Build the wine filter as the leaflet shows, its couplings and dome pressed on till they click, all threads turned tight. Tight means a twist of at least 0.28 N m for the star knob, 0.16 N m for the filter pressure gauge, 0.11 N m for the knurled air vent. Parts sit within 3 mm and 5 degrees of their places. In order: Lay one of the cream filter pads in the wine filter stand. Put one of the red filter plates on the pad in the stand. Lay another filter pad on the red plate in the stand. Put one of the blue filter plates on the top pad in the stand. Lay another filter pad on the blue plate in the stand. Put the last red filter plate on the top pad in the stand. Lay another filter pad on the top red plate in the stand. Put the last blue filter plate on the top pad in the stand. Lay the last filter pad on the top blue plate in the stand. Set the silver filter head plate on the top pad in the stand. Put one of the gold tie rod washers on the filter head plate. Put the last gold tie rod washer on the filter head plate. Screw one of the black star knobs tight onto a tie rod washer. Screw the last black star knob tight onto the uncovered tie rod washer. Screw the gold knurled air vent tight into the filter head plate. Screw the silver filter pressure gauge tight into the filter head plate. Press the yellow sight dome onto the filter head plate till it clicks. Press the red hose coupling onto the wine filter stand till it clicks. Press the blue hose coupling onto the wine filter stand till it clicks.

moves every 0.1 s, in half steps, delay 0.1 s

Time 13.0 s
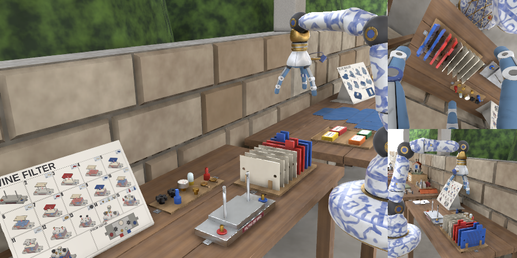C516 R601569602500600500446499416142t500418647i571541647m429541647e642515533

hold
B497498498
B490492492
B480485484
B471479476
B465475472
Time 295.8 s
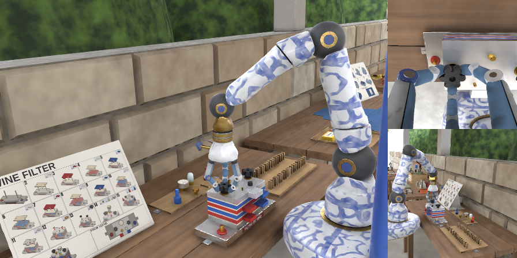C516 R520622506500600500594500535028t500478645i519511645m481511646e590516497

Rt500499500i501500500m500501500
Rt500499500i501501500m499501500
Rt500499499i501501499
Rt500498499i502501499m499501499
Rt500491500i508505500m492506500
Rt500489501i509505501m490507500
Rt500492501i507504501m492505500
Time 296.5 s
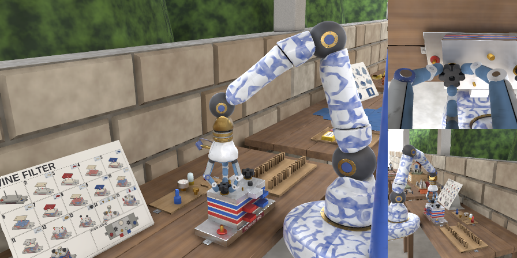C516 R521621506500600500594500535047t500468646i527515645m473516646e590516497

Rt500498501i503502501m497502500
R500500500500476500500
R500500500500434500500
R500500500501400498500
R500500500501390498500
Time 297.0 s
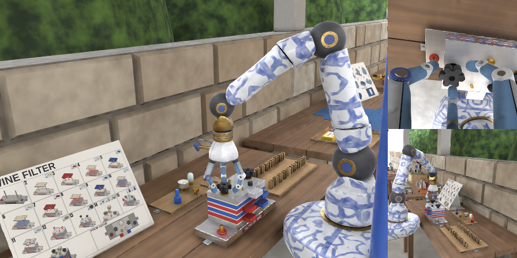C516 R521621506500600500579500561053t500466647i530517646m470518646e590516497

R500500500498388499500
R500500500498388499500
R499500502500388500500
R499500502501388498500e503502514
R500498500501388498500
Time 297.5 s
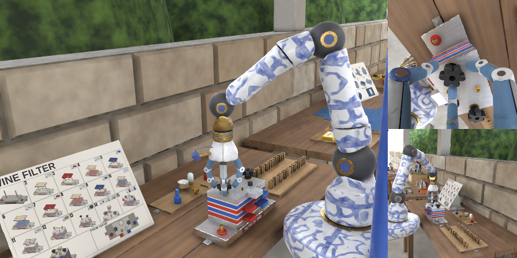C516 R520621506500600500491500600053t500466647i530517646m470518646e590517499

R500498500500388500500
R500500500500388500500
R500500500501388498500
R500500500501388498500
R500500500499388497500e502504522
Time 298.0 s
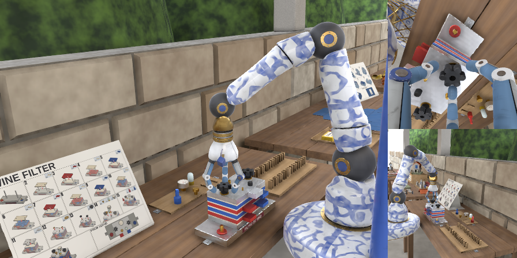C516 R520621506500600500411500546053t500466647i530517646m470518646e591517501

R500500500499388497500
R499500502500388500500
R500500500500388500500
R501500498501386498500e504506529
R500500500501386498500
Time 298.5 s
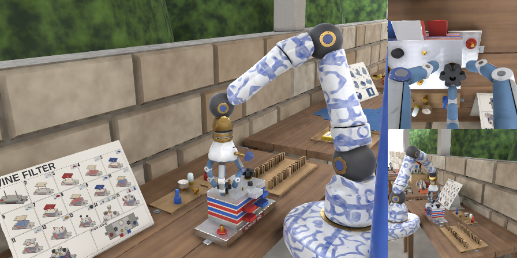C516 R520621506500600500420500440053t500466647i530517646m470518646e591518508

R500500500500388500500
R500498500500388500500
R500500500501388498500e504516551
R500500500501388498500
R500500500498388499500
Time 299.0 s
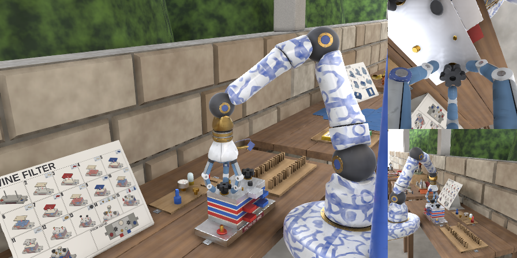C516 R520621506500600500497500400053t500466647i530517646m470518646e592522519

R500500500500388500500
R500500500500388500500
R500500500501412498500
R499500502500456500500
R500500500500488500500
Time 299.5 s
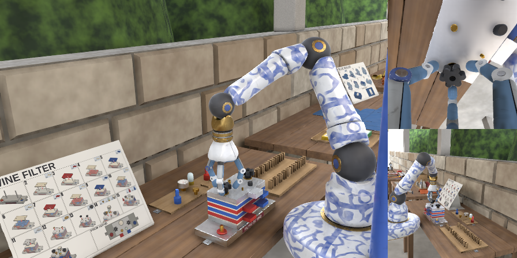C516 R520621506500600500576500435053t500466647i530517646m470518646e592529531

hold
hold
Rt500506500i496497500m504497500
Rt500512500i491494500m509495500
Rt500512500i490494500m509494500
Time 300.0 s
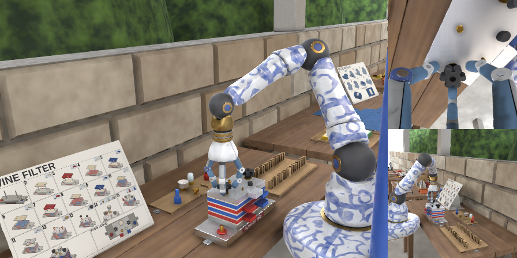C516 R520621506500600500577500436044t500471647i527515647m473516646e592529531

Rt500512500i490494500m510494500
Rt500503500i495498500m509495500
Rt500507497i492496496m507496497
Rt500519490i478487486m520488487
Rt500529482i467480474m532481475
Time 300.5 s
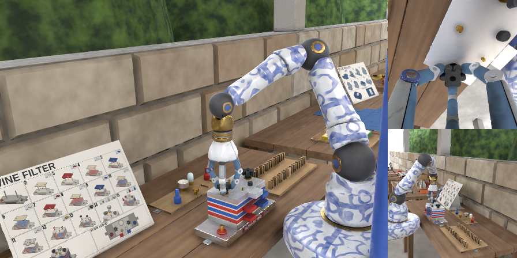C516 R520621506500600500577500436030t500478647i520512646m480512646e592529531

R500498500500524500500t500531481i465478473m534480473
R500498500500566500500t500529482i467479474m533480475
R503496499500600500500
R503496499500612500500
R501496498500614500500i467479474
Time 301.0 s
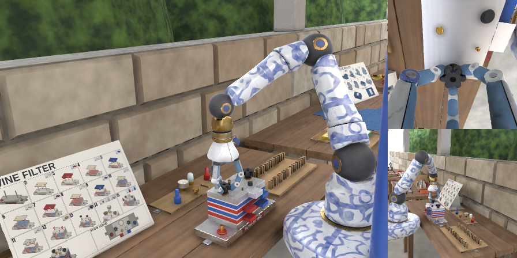C516 R520622506501600500517500401027t500480646i519512645m481512645e592523522

R501496498499612502500
R500496500501612503500
R500496500500614500500
R500496500500612500500e498490467
R500496500499612502500
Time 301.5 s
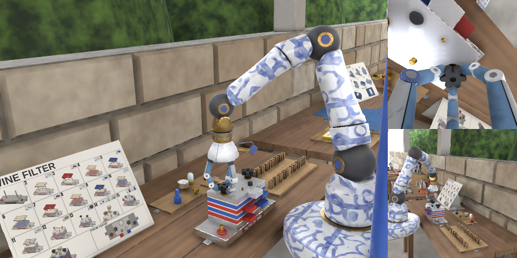C516 R521622506501600500433500426027t500480646i519511645m482512645e591519509

R500496500501612503500
R500496500500612500500
R498496499500612500500i467479474m531479475
R498496499501614503500
R499496502501614503500
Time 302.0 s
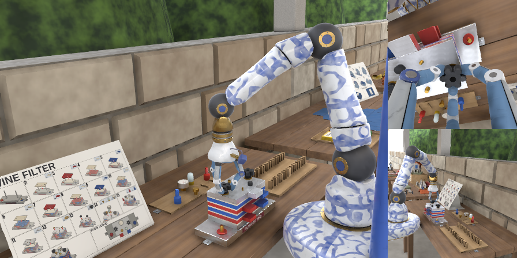C516 R521622506500600500404500527027t500480646i519511645m482512645e590517503

R499496502499614502500
R499496502500614500500
R499496502502614501500
R499496502502612501500
R499496502502612501500
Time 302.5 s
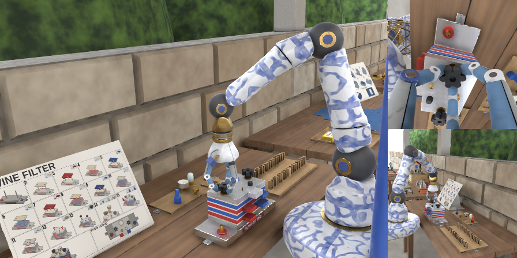C516 R520622506500600500472501596027t500479646i519511645m482512645e590517499

R499496502502612501500
R499496502502614501500
R501496503501614503500i467479474m531478475
R501496503499612502500
R501496503500612500500
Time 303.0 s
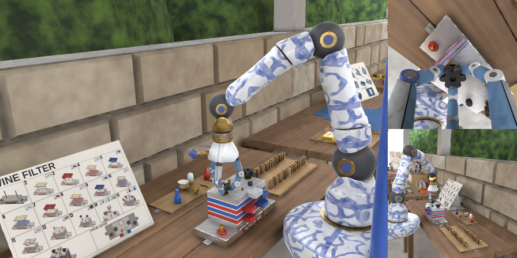C516 R520622506500600499558501581027t500479646i519511645m482512645e590516497

R501496503501614498500
R501496503502590501500
R501496503502548501500m529477476
hold
Rm527476476
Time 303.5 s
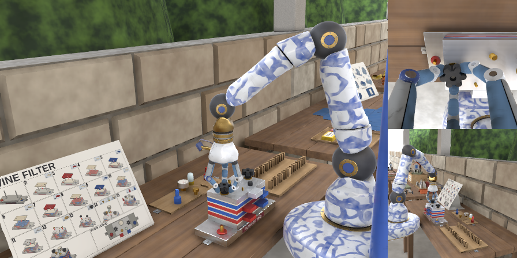C516 R520622505500600500594500534027t500479646i521509645m484513645e589516496

hold
Rt500516493i480490490m515487491
Rt500501500i499500500m501500500
Rt500499500i501500500m499500500
Rt500499500i501500500m499500500
Rt500499499i501501499m499500499
Rt500498499i501501499m498500499
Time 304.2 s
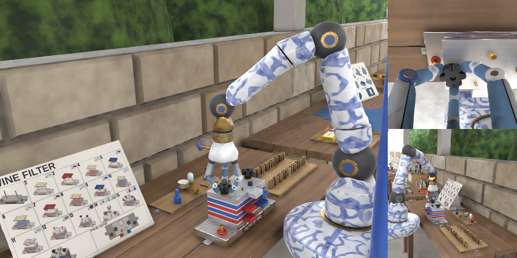C516 R520622506500600500594500533034t500475647i524510646m481515646e589516496

Ri502502499m498500499
Rt500499499i501501500
R499492502
R500478500
R497458507500496500500t500501500
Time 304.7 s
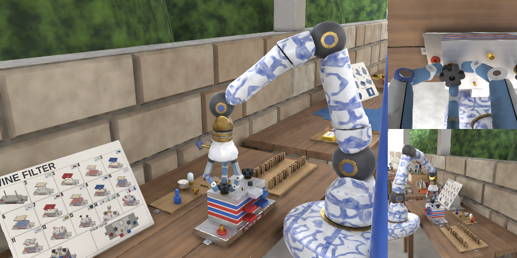C516 R520619506500600500594500533038t500473646i525511646m479515645e590516495

R492442521500488500500m501500500
R481442544500468500500t500500501i499501500m499500500
R471456568499436497500t500499501i500502501m498500501e484508537
R465478585499412497500i500502501m497499501
R464498587501402498500t500499500i500502501
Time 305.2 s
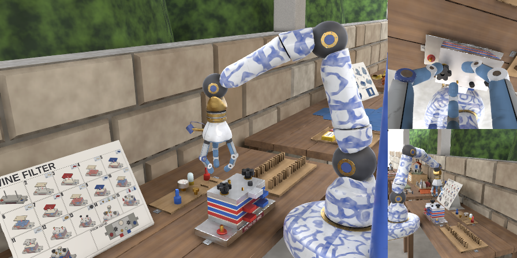C516 R515608519500600499573500568039t500473647i525513646m478515646e589517500

R468512582502400501500t500499500m498500501
R469522580500400500500
R469528580500398500500
R470534578500398500500m499500500e472538573
R474538573502398501500e476542574
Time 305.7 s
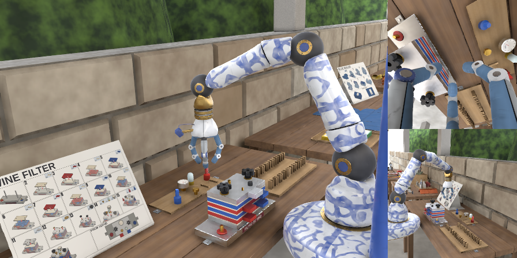C516 R506614540501600499492501600041t500472647i525514647m476515647e580525517

R474542573502398501500
R474544573500398500500
R474548572500400500500
R476556568502404501500
R477564564501416503500
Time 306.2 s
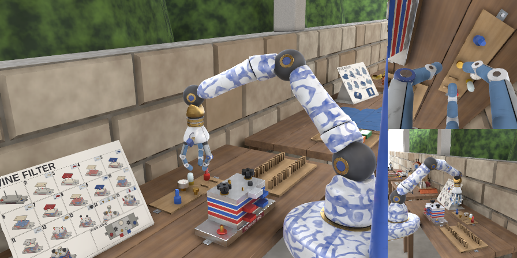C516 R500626558501600500418501557041t500472647i525514647m475514647e574539535

R483562549502438501500
R489550528502466501500
R494532510502486501500
R499514504
hold
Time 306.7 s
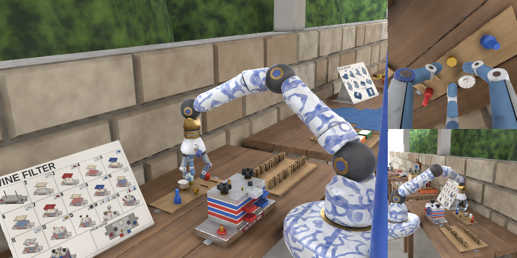C516 R497637566500600500404500529041t500472647i525514647m475514647e570547542

hold
R501498498500500500500
R501508498
R503522499e500512511
R502538501
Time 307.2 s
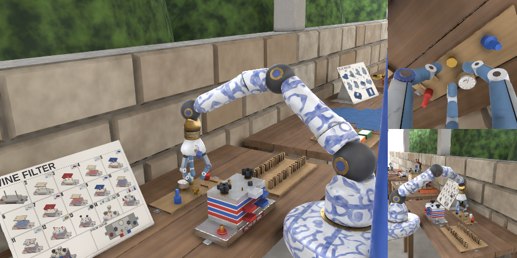C516 R497639566500600500404500529041t500472647i525514647m475514647e570548543

R502550501
R501548498
R501534498
R500520500
R500508500
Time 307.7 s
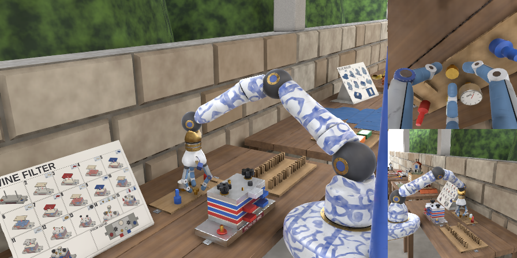C516 R497649566500600500404500529041t500472647i525514647m475514647e568552545

hold
hold
Rt500503500i497499500m502499500
R500500500t500509500i492496500m507496500
Rt500512500i489494500m510494500
Rt500512500i489494500m510494500
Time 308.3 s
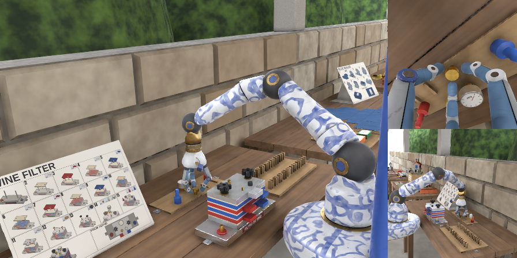C516 R497650566500600500404500529028t500479647i519511647m480512647e568552545

Rt500505500i495497500m505497500
Rt500503499i495497498m504497498
Rt500510494i486492491m513492492
Rt500518490i478487485m522488486
R500496500t500520489i476486484m524487484
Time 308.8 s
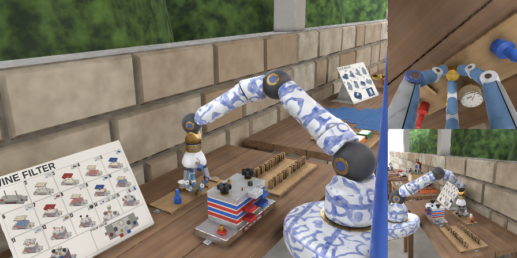C516 R497650566500600500404500529019t500483646i514509646m484509646e568552545

R500484500i477487485
R501466496500496500500
R512442481500476500500t500518490m523487485
R522426466500450500500
R527426457500426500500
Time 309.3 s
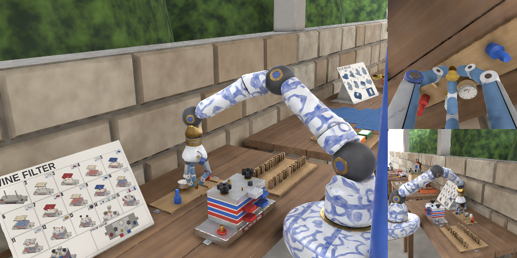C516 R500637561499600501400499506018t500484646i514509646m484509646e573546542

R529438453499410497500e545466494
R529446453499404497500e546474498
R531452454499402497500e544476498
R532454450499402497500e543476495
R532458450499402497500e543478495
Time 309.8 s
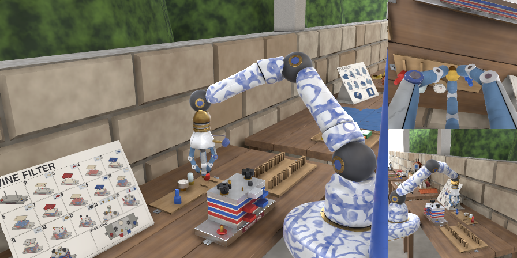C516 R508624549500600501430500428018t500484646i514509646m484509646e585537540

R532458450498402499500e543482495
R535460449498402499500e544486498
R535464447499402497500e542490501
R536466445499402497500e541494505
R536470445499402497500e539500509
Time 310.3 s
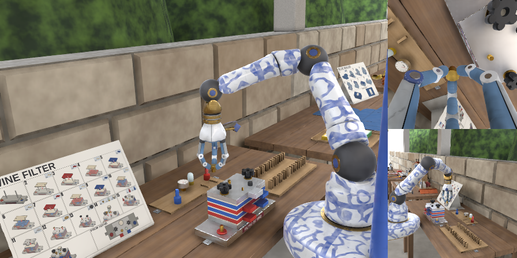C516 R516615536500600500502500400018t500484646i514509646m484509646e596533539

R539472444499402497500e537506514
R539476444498402499500i478486485e535512520
R540480442498402499500e531518525
R540488441499404497500e523526528
R541498439499406497500e516530532
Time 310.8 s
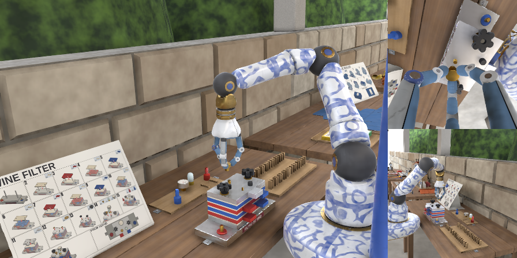C516 R528609520500600500584500445018t500484646i514508646m484509646e605536544

R542516435498418499500
R541532439498434499500
R529540458498460499500
R514536480
R505522493498498499500
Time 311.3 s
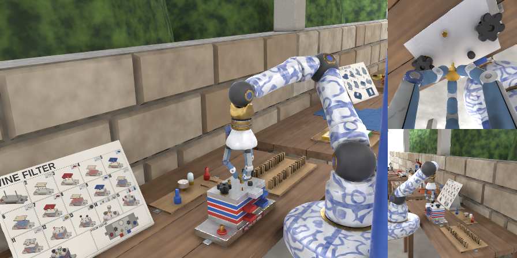C516 R535616510500600500598500482018t500484646i514508646m484509646e606542549

R501508498
hold
hold
R499500504
R498502506
hold
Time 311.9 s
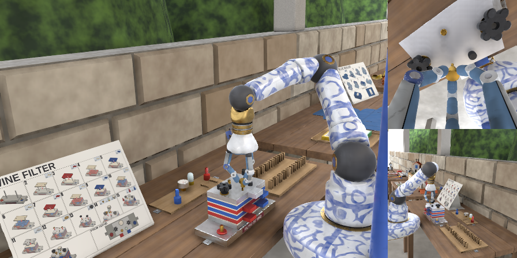C516 R535617510500600499598500482018t500484646i514508646m484509646e605542550

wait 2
R500500500
R500502500
R500508500
R500512500
R500512500
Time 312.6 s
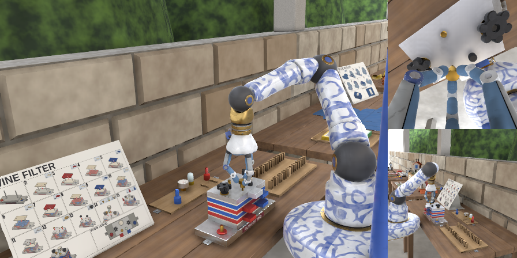C516 R535619510500600500598500482018t500484646i514508646m484509646e605543550

R500510500
R500506500
hold
hold
R502504501500544500500
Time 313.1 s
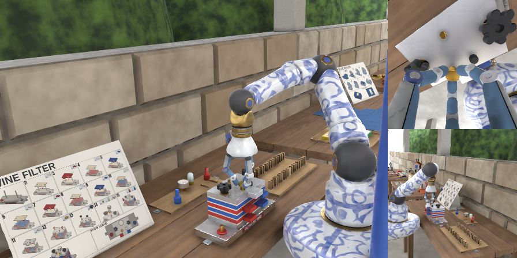C516 R535620510500600499598500480018t500484646i515508646m484509646e605543550

R502504501500590500500
R502504501500612500500
R502504501500616500500
R503504499500616500500
R503502499500616500500
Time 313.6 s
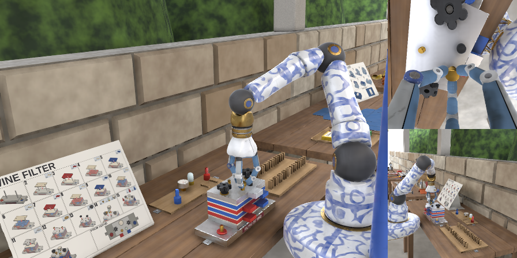C516 R535620510500600500546500411018t500483646i515508646m484509646e607530536

R503502499500616500500
R503504499500616500500
R503502499500616500500e494456410
R503502499500616500500
R503502499500616500500
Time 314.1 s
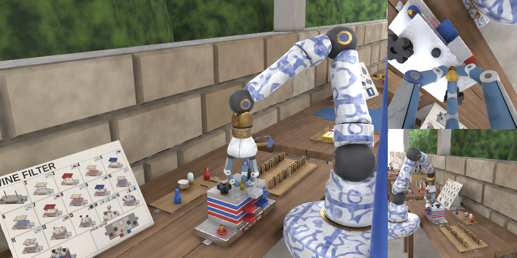C516 R535620510500600500449500414018t500483646i514508646m484509646e606518515

R503502499500614500500
R501502498500616500500
R501502498500616500500
R501502498499616502500
R501502498502614501500
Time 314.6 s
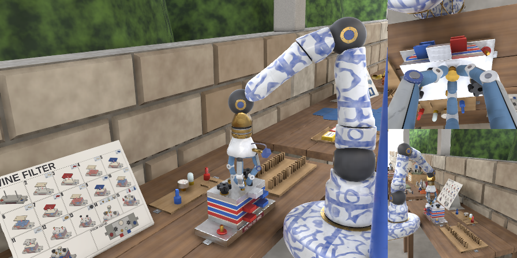C516 R535620509500600500400500509018t500484646i514508646m484509646e602514495

R500502500500616500500
R500502500500616500500
R500502500499616502500
R500502500500614500500
R500502500500614500500
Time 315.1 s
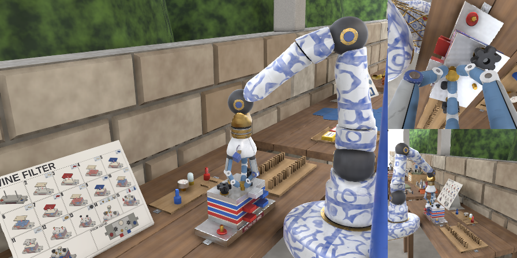C516 R535620509500600499446501584018t500484646i515508646m485509646e600514489

R500502500502616501500e500500500
R502502501501616503500
R502502501500616500500t500519490i477488486m522487487e502500505
R502500501500616500500e497500492
R502500501502608501500e498500493
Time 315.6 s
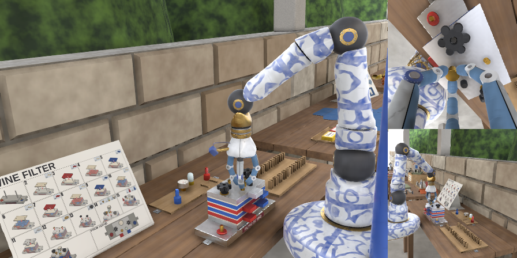C516 R534620510500600500553500585018t500484646i515508646m484509646e600514489

R501502503502570501500
R502502501500530500500
hold
hold
R503490499t500514493i482491490m517490491
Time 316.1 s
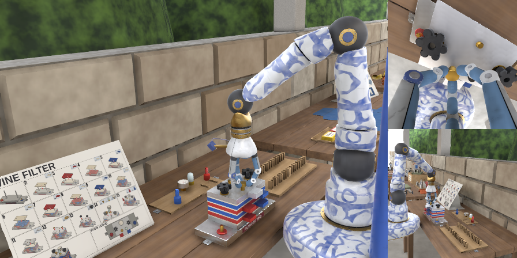C516 R534620510500600500570500571018t500484646i515508646m484509646e599514488

R502482501500490500500t500505498i494497497m506496497e537504587
R501482503500452500500t500499500i500500499m499500500e534510595
R500486500500412500500i501500500m499501500e525516589
R500498500500390500500t500495500i506503501m495504501e517522588
R499500502500384500500t500493501i506504501m495503501
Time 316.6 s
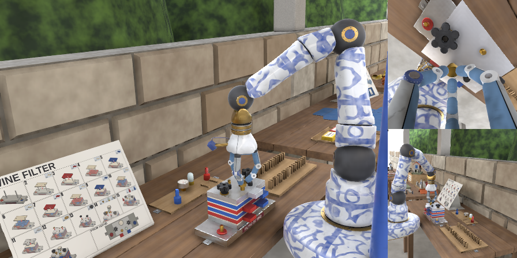C516 R535617510500600500515500599022t500482646i516509646m484510646e607517510

R500500500500384500500
R500500500501386498500m497501501e505540588
R498500499501386498500i502501500
R498500499499386497500t500499500m499501500
R501500498499386497500e493552579
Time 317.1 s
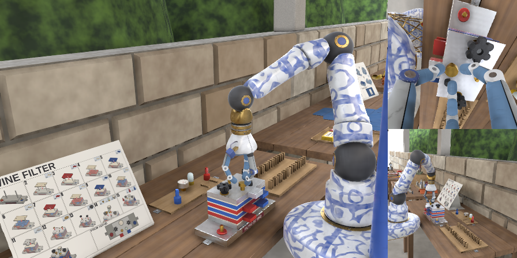C516 R535618510501600500423501564030t500477647i520512646m480511647e608527532

R500500500500386500500
R500500500500386500500
R501500498501386498500e484560563
R501500498501386498500
R500500500500386500500
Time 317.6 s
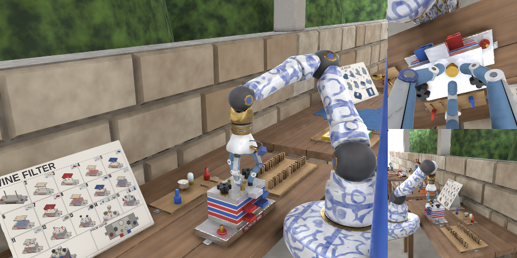C516 R535618510500600500403500476031t500477647i520512646m480512646e605542550

R500500500500386500500e479560548
R500500500501386498500
R500500500503386499500e472562539
R500500500502384501500
R501500498501386498500e472560528
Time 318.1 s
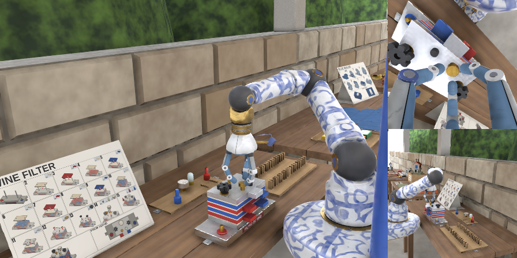C516 R535618510499600500480500402031t500477647i520512646m480512646e599558560

R501500498501386498500
R498500499501386498500e471558521
R500500500502384501500e483534511
R500502500502384501500e497508503
R503506499503394499500e498500499
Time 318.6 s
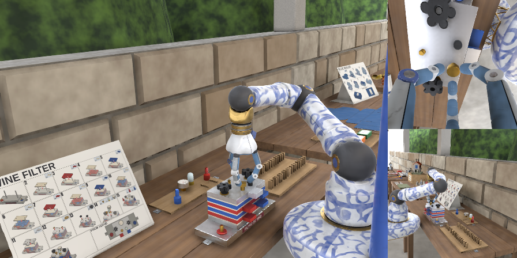C516 R535618510500600500574500432031t500477647i520512646m480512646e594569564

R502512501501430498500
R500516500
hold
hold
R500500500
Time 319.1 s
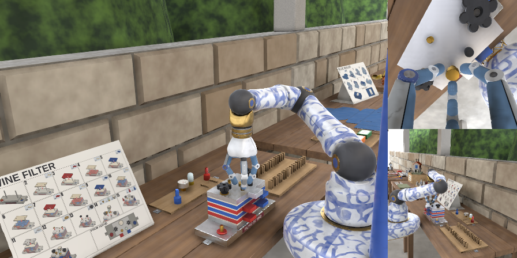C516 R535620510500600500586500449031t500477647i520512646m480512646e594570565

hold
Rt500503500i498499500m502499500
Rt500508500i493496500m507496500
Rt500503499i498499499m502499499
Rt500508497i490494496m510494496
Rt500514493i483490490m517490490
Rt500518491i477487486m523487486
R500498500500506500500
